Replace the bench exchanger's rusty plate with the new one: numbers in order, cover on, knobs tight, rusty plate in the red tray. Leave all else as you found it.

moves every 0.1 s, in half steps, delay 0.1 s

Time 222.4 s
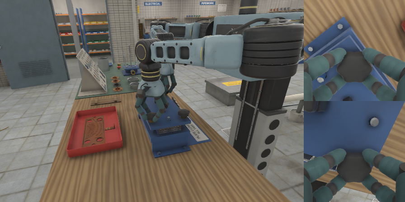C524 R513576445500600500454500589018t519483629i519517630m481517629r481482629e510512521 L497576385500600500412500547018t520517629i519483629m481483629r481517629e553515333

R500502498500654500500i502467481m502468482r502534480 L500500500500654500500i502532482m502531483r502468481
R500502498500654500500i502467481m502468482r502534480 L500500500500654500500i502532482m502531483r502468481
R500504498500654500500i502467481m502468482r502534480 L500502500500654500500i502532482m502531483r502468481
R500504498500654502500i502467481m502468482r502534480e499498496 L502502500500654500500i502532482m502531483r502468481
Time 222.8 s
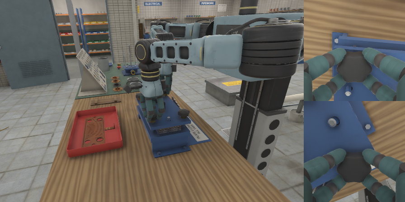C524 R513576445501600500536500593018t519483629i519517630m481517629r481482629e510512521 L497576385500600500478500597018t519517629i519483629m481483629r481517629e552515333

R500504498500656502500i502467481m502468482r502534480 L502500500500654500500t498483493i502532482m502531483r502468482
R500502498500656500500i502467481m502468482r502534480 L502500500502654500500i502532482m502531483r502468482
R500504498500656500500i502467481m502468482r502534480 L502500500502654500500i502532482m502531483r502468481
R500504498500654500500i502467481m502468482r502534480e499500496 L502502500500654500500i502531482m502531483r502468481
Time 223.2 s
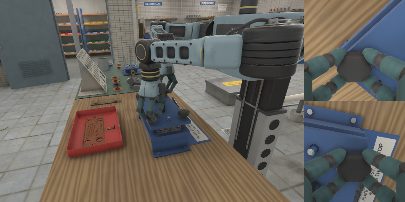C524 R513576445500600500594500533018t519483629i519517630m481517629r481482629e510512521 L497576385500600500559500581018t519517629i519483629m481483629r481517629e552515333

R502502500500654500500i502467481m502468482r502534480 L502502500500654500500i502532482m502531483r502468481
R502502500500654500500i502467481m502468482r502534480 L502502500500654500500i502532482m502531483r502468481e497498503
R502504500500656500500i502467481m502468482r502534480 L502502500500654500500i502532482m502531483r502468481
R502504500502656500500i502467481m502468482r502534480 L502500500500654500500i502532482m502530483r502468481
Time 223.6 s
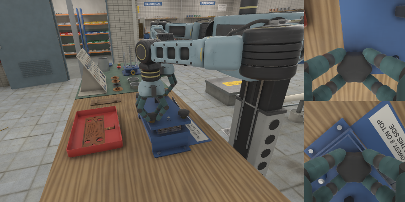C524 R513576445500600499587500451018t519483629i519517630m481517629r481482629e510512521 L497576385500600500600500508018t519517629i519483629m481483629r481517629e552516333

R502504500500630498500i502467481m502468482r502534480e499500496 L502500500500628500500i502532482m502530483r502468481
R502502500500584498500i502467481m502468482r502534480 L502500500500582500500i502532482m502531483r502468481
Ri502467481m502468482r502534480 L502500500500540500500i502532482m502531483r502468481
Ri502467481m502468482r502534480 Li502532482m502530483r502468481
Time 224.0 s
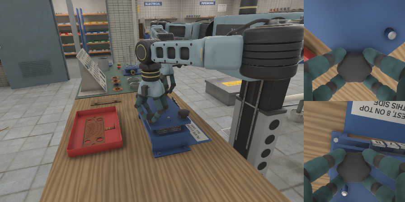C524 R513576445500600499540499408018t519483629i519517630m481517629r481482629e510512521 L497576385500600500584500446018t519517629i519483629m481483629r481517629e553516333

Ri502467481m502468482r502534480 Li502532482m502530483r502468481
Ri502467481m502468482r502534480 Li502532482m502530483r502468481
Ri502467481m502468482r502534479 Li502532482m502530483r502468481
R502504500t499515494i502474487m502475488r502527486 Lt499486495i502525488m502524489r502475488
Rt500505499i501491497m501491497r501510497 Lt500495499i501509497m501509497r501491497
Rt500499500i500501500m500501500r500499500 Lt500501500i500499500m500499500r500501500
Rt500497500i500503500m500503500r500497500 L502502500t500503500i500497500m500497500r500503500
Rt499495500i500505500m500505500r500496500 Lt500505500i500495500m500495500r500505500
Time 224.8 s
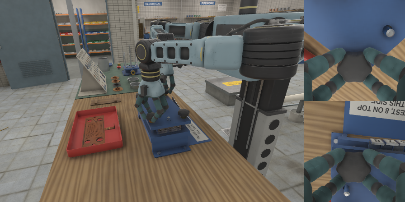C524 R513576445500600499536500407020t520482630i519518630m481518630r481481630e510511521 L497576385500600500582500443021t519518630i519481630m481481629r481519629e553515333

Rt499491501i500509501m500509501r500492501 Lt499508501i500492501m500492501r500508501
R502500500t499490501i500510501m500510501r500491501 Lt499509501i500491501m500491501r500509501
Rt499494501i500507501m500507501r500494501 Lt499506501i500494501m500494501r500506501
Rt500498501i500503501 L502498500m500497501r500503501
